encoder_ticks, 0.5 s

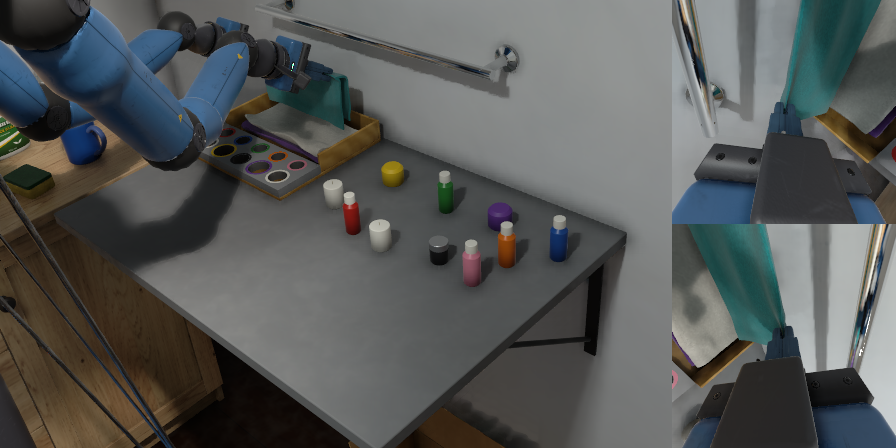R joints -30 31 65 -40 -49 -41, 736 33 171, 85 -8 -52, 52 -5 85, 4. L joints 3 21 80 10 -43 -101, 753 221 170, 85 -7 -52, -52 5 -85, 4. Torso joints 747. Base. Camera -323 -1035 846, 57 59 -57, 65 -75 -12
1711,2396,2783,1595,1486,1576,4,2078,2288,2953,2157,1561,896,4,747,0,0,2048

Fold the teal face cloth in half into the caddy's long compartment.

1734,2470,2608,1499,1598,1683,0,2071,2354,2808,2179,1675,874,0,747,0,0,2048
